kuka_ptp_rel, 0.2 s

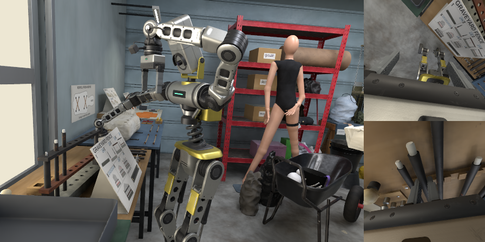R joints 46 70 -81 65 -81 73 19, 307 -511 37, -29 17 -94, -51 -86 0, 15. L joints 145 44 -113 105 131 -98 56, 358 188 505, 0 0 -100, 0 -100 0, 110. Torso joints 465. Base. Camera 733 967 541, -55 -82 -17, -83 55 7

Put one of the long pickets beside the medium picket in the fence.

R: PTP_REL {A1 1.17, A2 7.26, A3 1.36, A4 11.23, A5 -0.66, A6 -0.14, A7 2.76}
R: GRIP(0.0)
